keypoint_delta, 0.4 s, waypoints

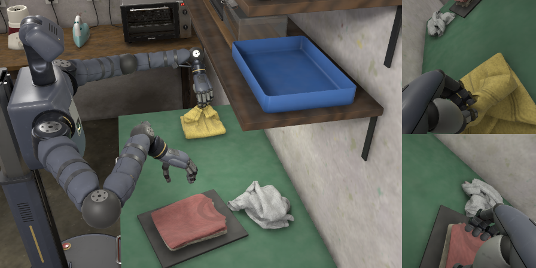R -92 913 1087, 0 100 0, 98 0 22, 52, tips 15 13 125, 21 81 125, 4 81 125, -13 81 121, -28 83 110. L -23 965 1659, 0 100 0, -27 0 96, 0, tips 16 -46 123, 21 -61 124, 4 -55 126, -13 -53 121, -28 -55 110. Base. Camera 1856, -1 56 83, 100 2 0

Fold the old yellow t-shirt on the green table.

R500500500496500499505500501t500501500i500500500m500500500r500500500l500500500 L498516512t503475487i500512496m501510495r500500500l500500500 B500500500
